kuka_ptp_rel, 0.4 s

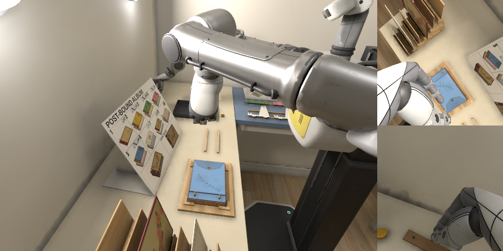R joints 78 66 -93 67 -82 32 -150, 774 -355 870, 3 21 -98, 99 -13 0, 0, tips 17 44 135, 18 58 136, 7 47 80, -11 44 71. L joints 103 92 -87 110 -58 85 -50, 477 250 1125, 2 -76 -65, 2 -65 76, 10, tips 15 -31 134, 17 -69 135, 7 -47 80, -11 -43 71. Torso joints 650. Base. Camera 438 807 1411, 10 -85 -52, -99 -14 4

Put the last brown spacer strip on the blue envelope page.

R: GRIP(11.9)
R: SET_thumb({thumb_x -2.9, thumb_y -14.5, thumb_z -0.5})
R: SET_index({index_x -2.3, index_y 16.6, index_z 0.1})
L: GRIP(10.6)
